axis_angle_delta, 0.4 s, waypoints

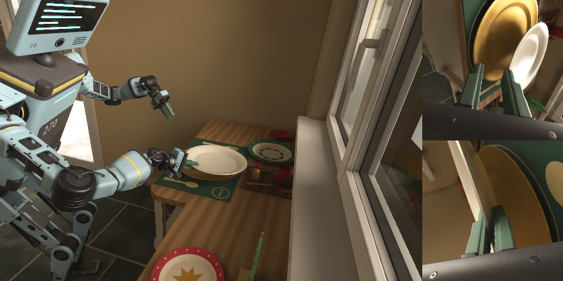R 663 -33 85, 78 48 -41, -34 -22 -91, 7. L 530 292 187, 57 -42 -70, 57 -41 71, 24. Base. Camera 657 -971 670, 7 89 -44, 100 -5 5

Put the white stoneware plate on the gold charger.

right position: -1.2 7.6 -0.1; rotation: 0.14 -0.15 0.98 6.7; gripper: 0.0
left position: -0.1 0.0 0.0; rotation: -0.24 -0.06 -0.97 0.2
